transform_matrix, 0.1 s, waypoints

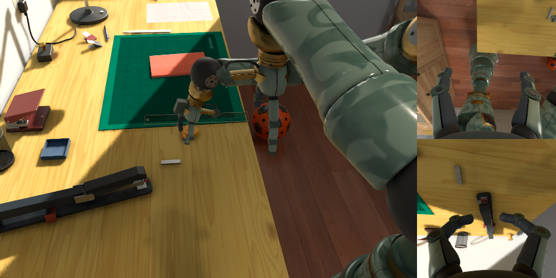R 468 -299 157, 33 8 -94, -19 98 1, 29, tips 0 -20 84, 0 20 85. L 357 -32 414, 0 0 -100, 0 -100 0, 83, tips 0 50 96, 0 -49 97. Camera 473 350 740, -8 -74 -67, -100 9 1
right matrix: -0.922 -0.194 0.334 0.468 -0.179 0.981 0.076 -0.299 -0.342 0.010 -0.940 0.157; gripper: 0.029; thumb: 0.000 -0.020 0.084; index: 0.000 0.020 0.085
left matrix: 1.000 0.001 -0.002 0.357 0.001 -1.000 0.002 -0.032 -0.002 -0.002 -1.000 0.414; gripper: 0.083; thumb: 0.000 0.050 0.096; index: 0.000 -0.049 0.097

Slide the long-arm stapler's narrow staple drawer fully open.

right matrix: -0.882 -0.236 0.407 0.527 -0.215 0.972 0.098 -0.300 -0.419 -0.001 -0.908 0.140; index: 0.000 0.020 0.084
left matrix: 1.000 0.001 -0.002 0.357 0.001 -1.000 0.002 -0.032 -0.002 -0.002 -1.000 0.415
